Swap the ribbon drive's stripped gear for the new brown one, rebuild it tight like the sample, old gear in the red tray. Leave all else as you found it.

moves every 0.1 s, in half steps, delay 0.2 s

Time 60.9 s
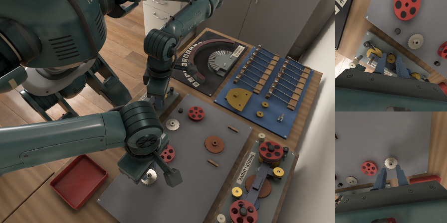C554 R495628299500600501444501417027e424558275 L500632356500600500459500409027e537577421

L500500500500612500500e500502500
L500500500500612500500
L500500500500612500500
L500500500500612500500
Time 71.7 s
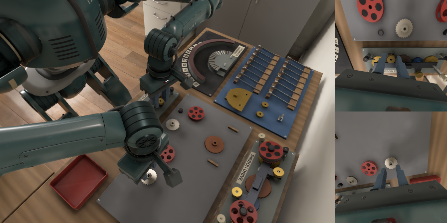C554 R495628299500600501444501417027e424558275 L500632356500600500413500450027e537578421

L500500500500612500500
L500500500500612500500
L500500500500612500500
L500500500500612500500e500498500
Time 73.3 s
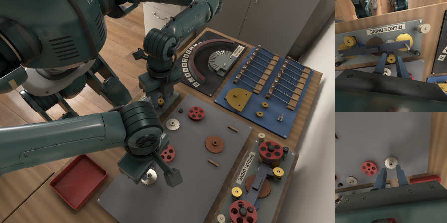C554 R495628299500600501444501417027e424559275 L500632356500600500582500557021e537582420

L500500500500388500500
L500500500500388500500
L500500500500388500500
L500500500502386500500e500494498
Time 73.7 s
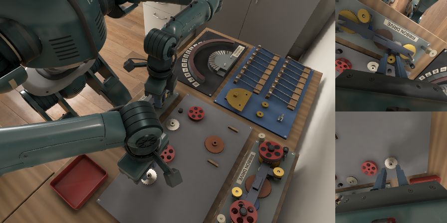C554 R495628299500600501444501417027e424558275 L500632356500600500527500596020e537580420

L500500500502388500500
L500500500500388500500
L500500500500388500500e500494502
L500500500502388500500
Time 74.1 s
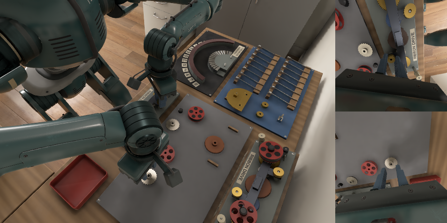C554 R495628299500600501444501417027e424558275 L500632356500600500438500578020e537580420

L500500500502388500500
L500500500500388500500e500494502
L500500500500386500500
L500500500500388500500
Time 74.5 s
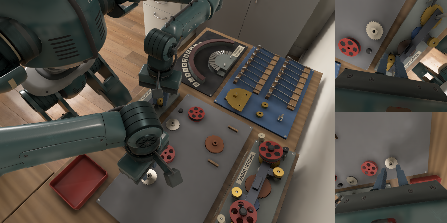C554 R495628299500600501444501417027e424558275 L500632355500600501402499518020e537579420

L500500500500388500500e497492497
L500500500502388500500
L500500500501388498500
L500498500500388498500
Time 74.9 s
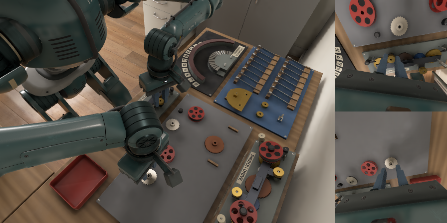C554 R495628299500600501444501417027e424559275 L500632356499600500428500431020e537577421

L500498500500386500500
L500498500500388500500e500490502
L500498500500388500500
L500498500500388500500
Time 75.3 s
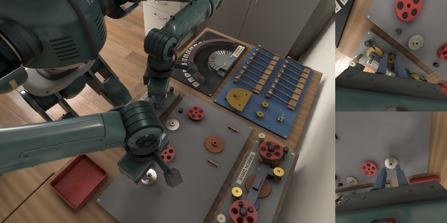C554 R495628299500600501444501417027e424559275 L500632356500600500493500400020e537577421

L500496500500394500500e498488499
L500496500502434500500
L500500500502476500500
L500500500500496500500
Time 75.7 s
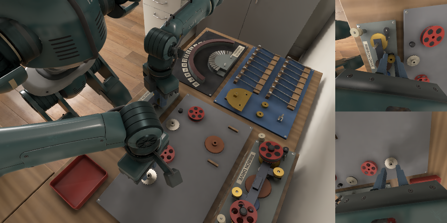C554 R495628299500600501444501417027e424558275 L500631356500600500564500423020e537575421

L500500500
L500496500
L500482500
L502464500500502500500
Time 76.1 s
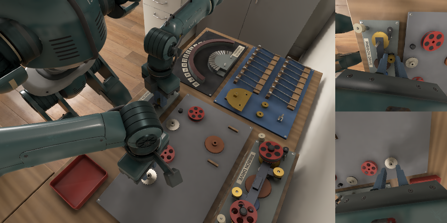C554 R495628299500600501444501417027e424559275 L500631356500600501568501426020e537574420

L506456501500512500500
L513460503500522500500
L520478505500532500500
R499496502 L522494507500536500500
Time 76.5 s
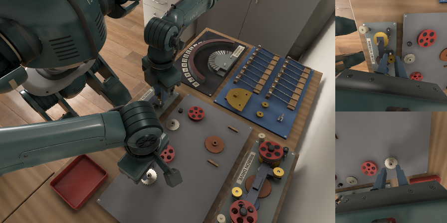C554 R495628299500600501444501417027e424559275 L501623356500600500561501421020e537571422

R495482512500502500500 L522506505500538500500
R490466527500508500505 L522510505500538500500
R479472557500516502500e500472510 L522512507500538500500
R469488582500522502500e505470513 L522512507500538500500
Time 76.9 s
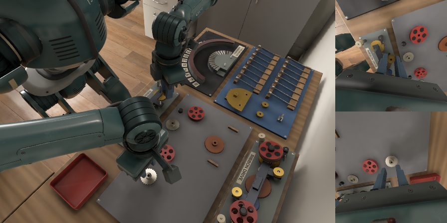C554 R494624302501600501442501419032e423557275 L506623357499600500537501407020e538573425

R463498593500524500500 L524510506500538500500
R462498596500524500500 L522510507500538500500
R463496593500524500500 L522512507500538500500
R464498595500526500500e525470527 L522512507500538498500
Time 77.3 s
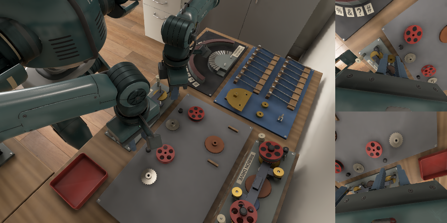C554 R486622320500600501429501430032e425551278 L511625358499600500509500400020e539575428

R463498593500526500500e531466534 L522510505500536500500
R464500589502524500500e531470536 L522510505500536500500
R474508568502518500500 L524512506500538500500
R484516545500512502500 L522512507500540500500
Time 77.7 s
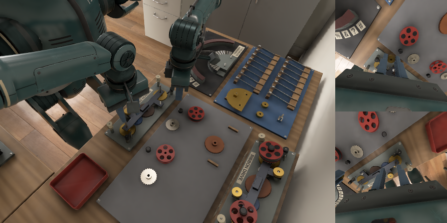C554 R479622338500600500418500442032e430546283 L515627359499600500485500401020e539576430

R493512522500506502500 L522512505500538500500
L522516505500536500500
L520526505500532500500
L516536504500528500500
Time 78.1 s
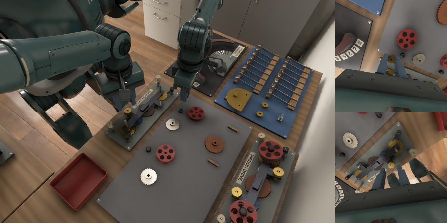C554 R476624347500600501414500449032e435543288 L521631361500600500454500411020e539579433

L507534504500516500500
L502524501e502506501
L500512500e500498500
hold
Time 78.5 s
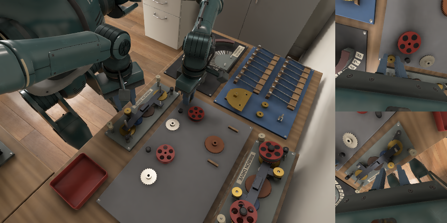C554 R476624347500600501414500449032e435543288 L523637362499600500443500418020e540582434

hold
hold
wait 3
R500504500500508500500 L500502500500500500512
R500510500500516500500
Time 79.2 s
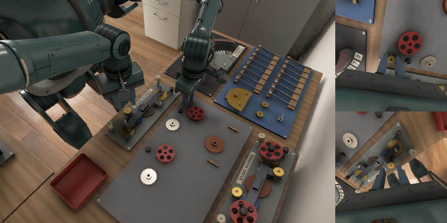C554 R476624347500600501414500449032e435543288 L523637362499600500443500418020e540582434

R500514500500524500500
R500518500500530500500 L500496500
R500520500500532500500 L500478500
R500518500500532500500 L500458500
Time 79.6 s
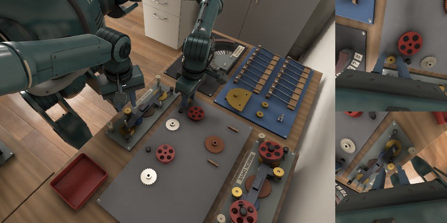C554 R476627347500600501407500464032e436543289 L523638361499600500443500418032e540582434

R500516500500530500500e504494509 L500450498
R500516500500526500500 L500454498
R500516502500518498500 L500472500
R500514500500510498500
